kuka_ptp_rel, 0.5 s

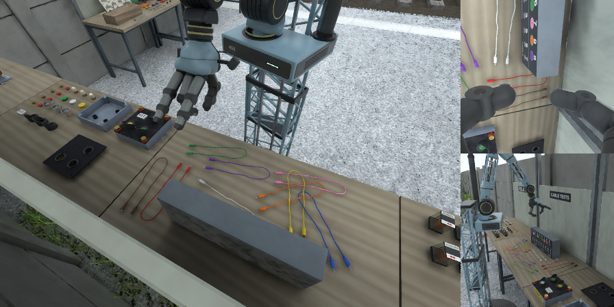R joints -3 8 15 139 4 12 -3, 527 162 479, 32 16 -93, 90 27 35, 37, tips 0 -36 160, 30 125 157, 0 24 160, -30 125 157. Torso joints 822. Camera 778 549 855, -43 -46 -78, -71 71 -3

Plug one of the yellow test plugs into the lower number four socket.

PTP_REL {A1 -14.60, A2 4.03, A3 -9.95, A4 3.13, A5 -3.15, A6 -9.53, A7 14.90}
GRIP(22.4)
SET_thumb({thumb_x 0.0, thumb_y 7.5, thumb_z 0.1})
SET_index({index_x 0.0, index_y -1.0, index_z 1.0})
SET_middle({middle_x 0.0, middle_y -2.9, middle_z -1.0})
SET_ring({ring_x 0.0, ring_y -1.0, ring_z 1.0})
